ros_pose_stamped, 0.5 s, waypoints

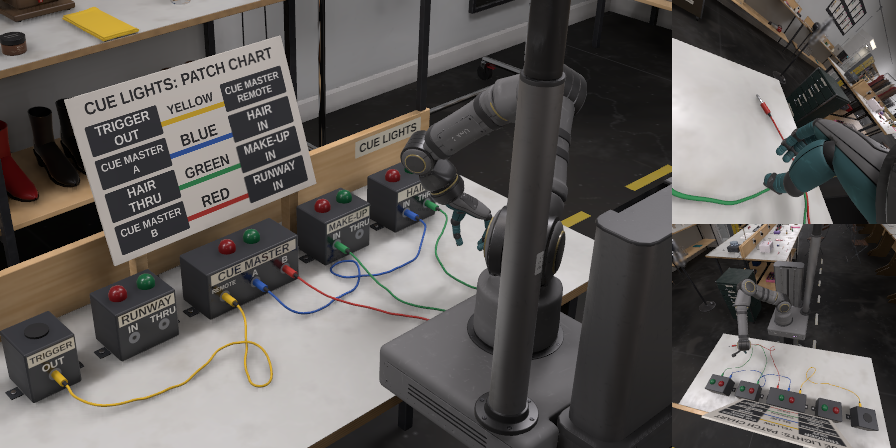R 354 -220 79, 5 0 -100, -76 -65 -4, 26, tips 12 20 105, 17 59 105, 3 59 105. Base. Camera -754 1071 1120, 65 -56 -51, -65 -76 0
pose: {position: {x: 0.3536, y: -0.2202, z: 0.0792}, orientation: {x: -0.907, y: 0.420, z: -0.025, w: 0.009}}
gripper: {position: 0.0265}
thumb: {thumb_x: 0.0124, thumb_y: 0.0196, thumb_z: 0.1046}
index: {index_x: 0.0174, index_y: 0.0587, index_z: 0.1049}
middle: {middle_x: 0.0032, middle_y: 0.0587, middle_z: 0.1049}
base: {forward: 0.0000, left: 0.0000, turn_left: 0.000}

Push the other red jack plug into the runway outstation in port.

pose: {position: {x: 0.2977, y: -0.3394, z: 0.0623}, orientation: {x: -0.818, y: 0.575, z: -0.024, w: 0.003}}
gripper: {position: 0.0266}
thumb: {thumb_x: 0.0127, thumb_y: 0.0190, thumb_z: 0.1040}
index: {index_x: 0.0176, index_y: 0.0595, index_z: 0.1049}
middle: {middle_x: 0.0033, middle_y: 0.0590, middle_z: 0.1049}
base: {forward: 0.0001, left: 0.0000, turn_left: 0.000}
